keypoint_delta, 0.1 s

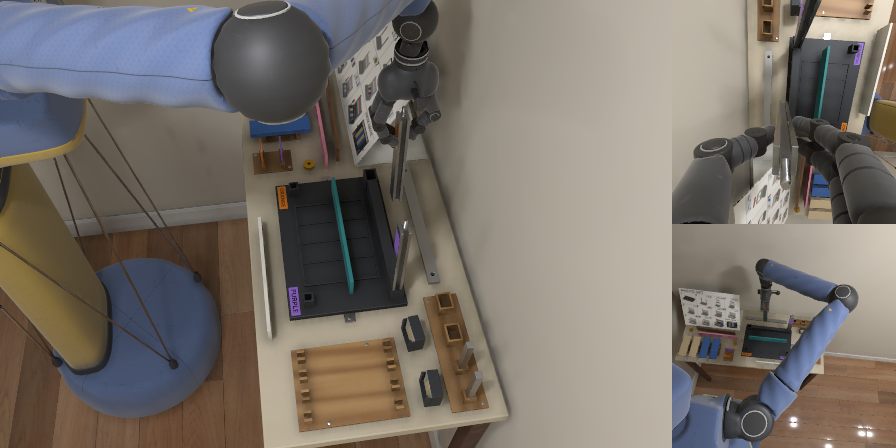R 134 887 861, 1 100 -1, -99 1 -14, 16, tips 0 -19 176, 15 19 178, -15 19 178. Base. Camera 2066, 0 81 58, 100 0 0

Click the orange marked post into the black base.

R477508556484499500515499504t500519491i500483493m500484494 B500500500
